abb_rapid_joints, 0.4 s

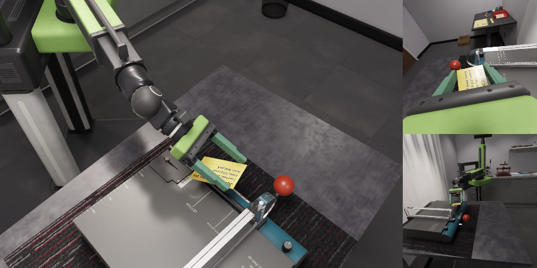R joints 64 112 44 -41 -52, 522 -688 181, 75 -48 -47, -54 -84 0, 76. Torso joints 701. Camera 439 -1163 909, 2 63 -77, 100 -4 -1
MoveAbsJ [63.6,112.5,44.4,-40.8,-52.1], vmax, fine, tool0;
g_MoveTo 75.5;
Set_torso [700.6];

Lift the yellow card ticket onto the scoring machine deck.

MoveAbsJ [68.4,138.1,33.8,-40.3,-41.1], vmax, fine, tool0;
g_MoveTo 73.7;
